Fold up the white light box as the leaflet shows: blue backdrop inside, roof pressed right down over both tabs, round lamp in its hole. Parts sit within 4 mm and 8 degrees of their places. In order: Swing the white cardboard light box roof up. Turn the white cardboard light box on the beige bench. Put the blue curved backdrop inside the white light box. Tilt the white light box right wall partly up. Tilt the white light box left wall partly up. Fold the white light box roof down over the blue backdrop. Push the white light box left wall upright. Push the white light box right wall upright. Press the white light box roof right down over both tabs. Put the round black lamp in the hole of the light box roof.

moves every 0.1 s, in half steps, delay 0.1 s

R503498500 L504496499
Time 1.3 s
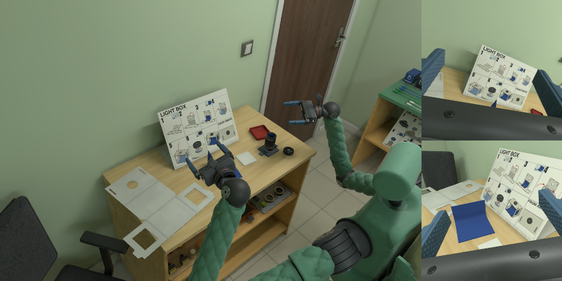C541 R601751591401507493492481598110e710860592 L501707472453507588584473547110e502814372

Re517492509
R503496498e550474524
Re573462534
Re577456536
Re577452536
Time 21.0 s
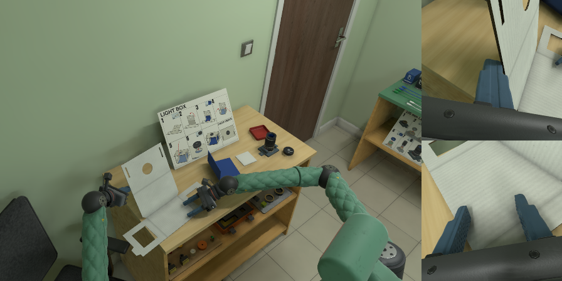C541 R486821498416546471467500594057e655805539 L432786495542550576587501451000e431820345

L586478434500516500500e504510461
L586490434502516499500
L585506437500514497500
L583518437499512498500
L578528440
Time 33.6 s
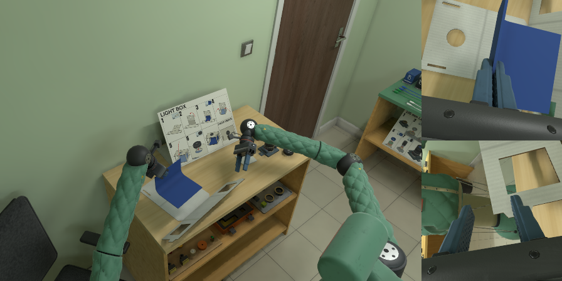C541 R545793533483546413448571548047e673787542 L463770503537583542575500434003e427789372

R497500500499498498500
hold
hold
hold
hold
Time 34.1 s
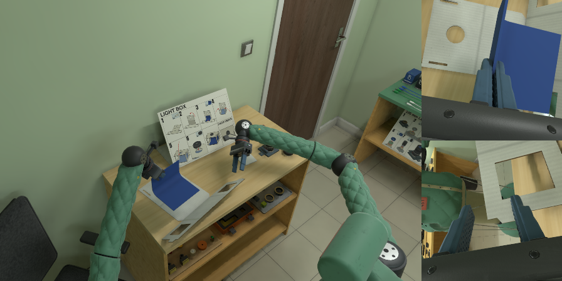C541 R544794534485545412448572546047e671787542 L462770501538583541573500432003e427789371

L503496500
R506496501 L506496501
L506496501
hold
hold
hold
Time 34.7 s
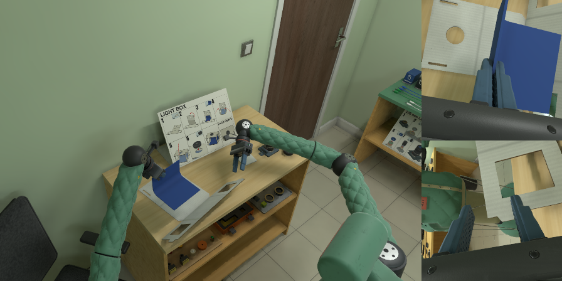C541 R544794534485545412448572546047e671787542 L462770502538583541573500432003e427789371

R499506483
R496514467
R494518458
R494516458
R496514461
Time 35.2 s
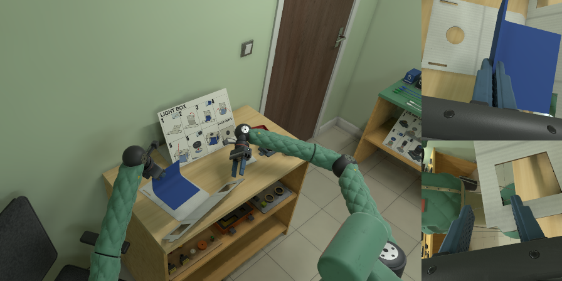C541 R543797527485545412448572546047e672790541 L462770502538583541573500432003e427789371

R499514467
R498512473
R499510477
R500504484e486502502
hold
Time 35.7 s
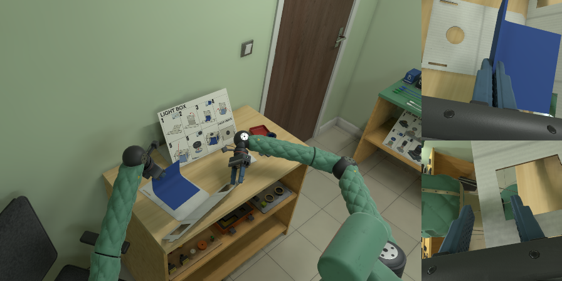C541 R542801520485545412448572546047e673791541 L462770502538583541573500432003e427789372

hold
R503498500500500500500
R502498499500500500493
R502498499
hold
R503498500500500500493
hold
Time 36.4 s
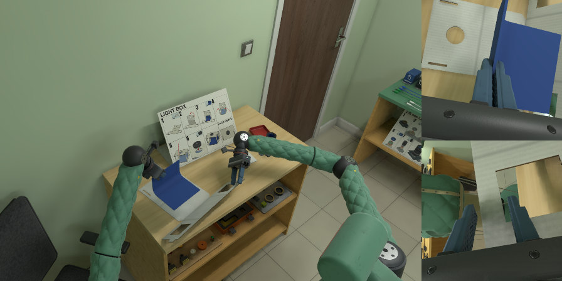C541 R542801520486545412448572546032e673791541 L462770502538583541573500432003e427789372

R502496499500500500493
hold
R502496499500500500493
hold
R502498499501500502493
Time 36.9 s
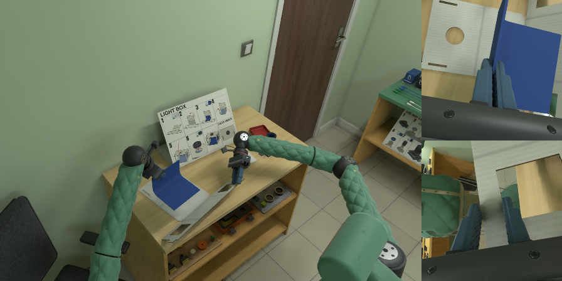C541 R542801520486545412449573546027e673791541 L462770502538583541573500432003e427789372

hold
hold
R482502497505500506500
R464508494510500512500
R453514490514500517500
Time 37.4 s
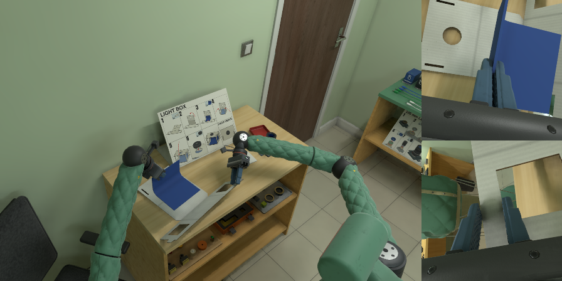C541 R537802519483549414445567549027e670791541 L462770502538583541573500432003e427789371

R455518490517502520500
R458522490519502523500
R463522489520502525500
R465522490520502525500
R467522491519502523500
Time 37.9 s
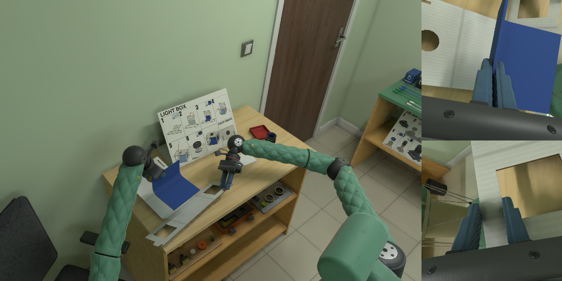C541 R527808517472558423435548559027e666794541 L462770502538583541573500432003e427789372

R468526493519502523500e490514498
R468526493519502523500
R471526493521502522500
R472528495521502522500
R479526497519502523500
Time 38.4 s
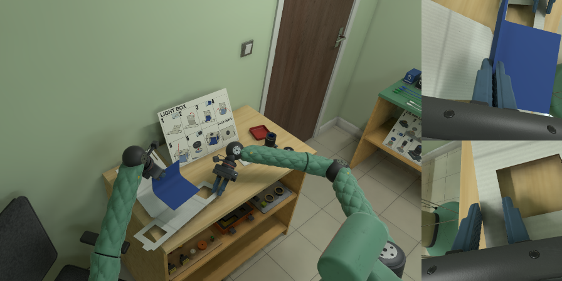C541 R518816516459564435429523566027e665797541 L462770502538583541573500432003e427789371

R487528497519500523500
R496526498519500520500
R503522497517500517500
R503512497510500512500
R503506497
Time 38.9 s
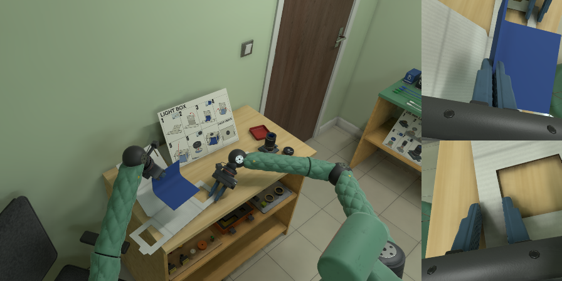C541 R516822516448565444427500568027e670801540 L462770502538583541573500432003e427788371

hold
R502504499
hold
hold
L503512500
L503530497
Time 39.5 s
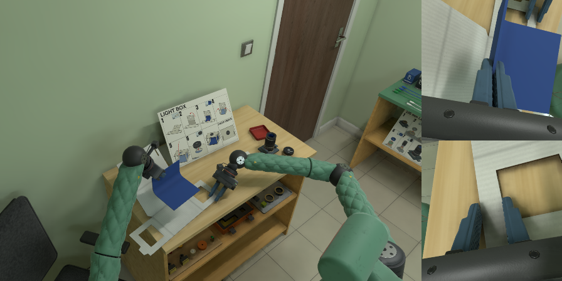C541 R516822516448565444427500568027e670802540 L462771502538583541573500432003e427789371

L503552497
L505568496
L505580496499498498500
L505582496
L502570496
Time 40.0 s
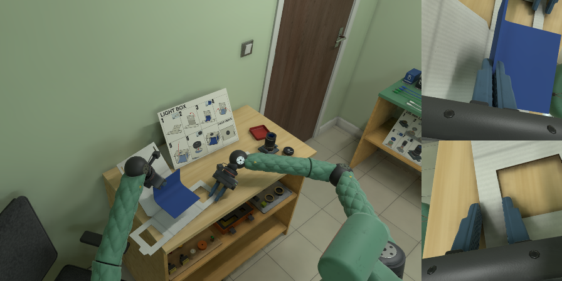C541 R516822516448565444427500568027e670802540 L463789501538583541574499433003e428798365

L503556497
L504542499
L504530499
L503516497
L502504499
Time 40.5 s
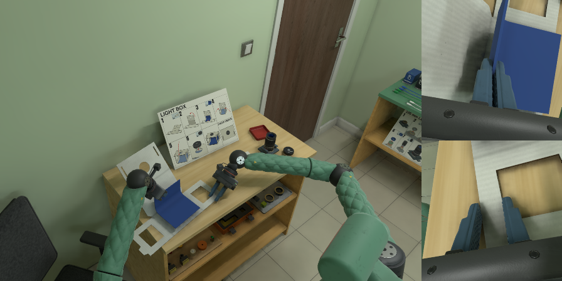C541 R516822516448565444427500568027e670802540 L463801501538583541574499433003e428803362

hold
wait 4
L503494500
hold
hold
hold
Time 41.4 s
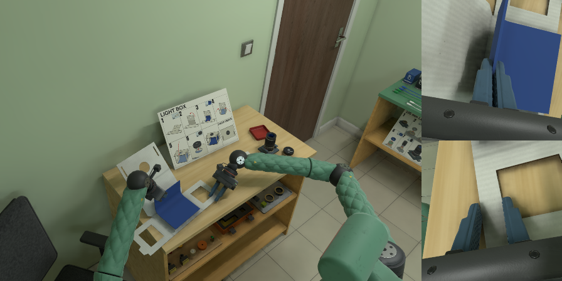C541 R516822516448565444427500568027e670802540 L463800501538583541574499433003e428803362

L502510499
L500524497
L500526497500498500500
L502518499
L502508499
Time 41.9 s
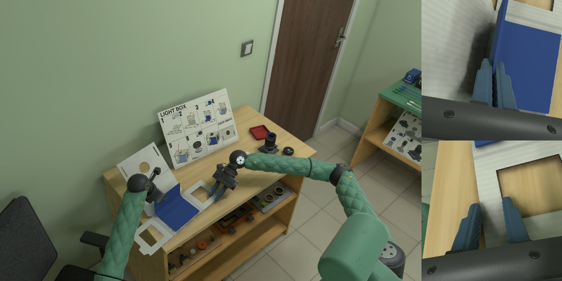C541 R516822516448565444427500568027e670802540 L463806501538583542575499433003e428805361

hold
hold
L503500500500500500518
hold
hold
hold
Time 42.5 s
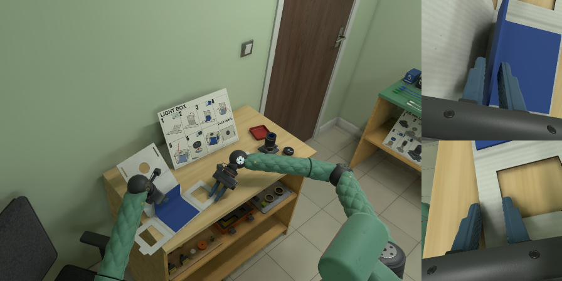C541 R516822516448565444427500568027e670802540 L463806501538583542575499433021e428805361

L500492497
L496482493
L490468485
L483452470
L480444454503500497505
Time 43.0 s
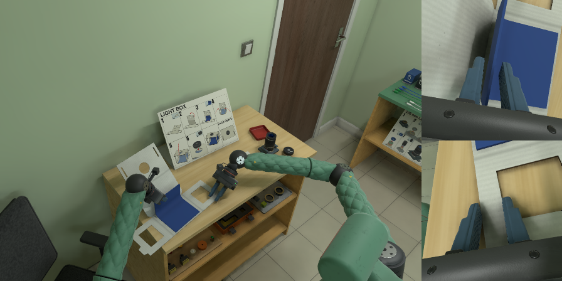C541 R516822516448565444427500568027e670802540 L460799496538582542575499433021e427803358

L485458429509500492500
L495480406514500489511
L497502390517500486500e501508367
L500518393517502486506e507502361
L498538400514502486500
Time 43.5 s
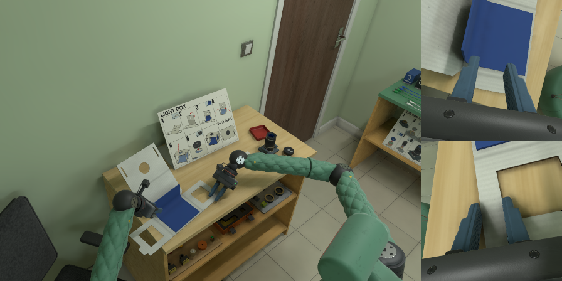C541 R516822516448565444427500568027e670802540 L458798472546572552574500433038e427802328

L496550407514502486505
L494558411514500486500
L493558420511500488500
L493550433509500490500
L495540447508500494504
